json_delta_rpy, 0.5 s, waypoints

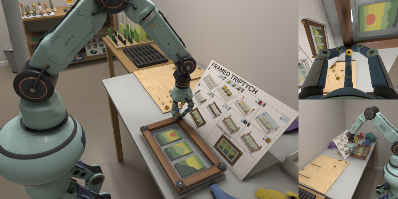R 484 -121 877, 0 0 -100, -79 62 0, 18, tips 0 -15 147, 16 9 147, -15 9 147. Base. Camera 63 -712 1478, 34 73 -59, 91 -42 -1

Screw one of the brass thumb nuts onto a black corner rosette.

{"arm": {"position": {"x": -2.0, "y": -1.1, "z": -0.6}, "rotation": {"roll": 0.0, "pitch": -0.1, "yaw": -61.2}, "grip": 0.00, "thumb": {"thumb_x": 0.0, "thumb_y": 12.0, "thumb_z": -6.0}, "index": {"index_x": -18.4, "index_y": -9.0, "index_z": -10.4}, "middle": {"middle_x": 17.0, "middle_y": -10.0, "middle_z": -9.0}}, "base": {"forward": 0.1, "left": 0.0, "turn_left": 0.0}}
